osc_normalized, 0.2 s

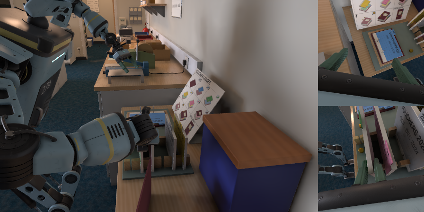R 473 -237 136, 0 71 -70, 100 0 0, 16. L 457 373 265, 56 -32 -76, -50 -86 0, 110. Base. Camera 445 -911 591, 13 90 -41, 99 -14 1

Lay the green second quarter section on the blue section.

[0.000, 0.000, 0.000, 0.000, 0.000, 0.000, 1.00, 0.000, 0.000, 0.000, 0.000, 0.000, 0.000, -1.00, 0.000, 0.000, 0.000]
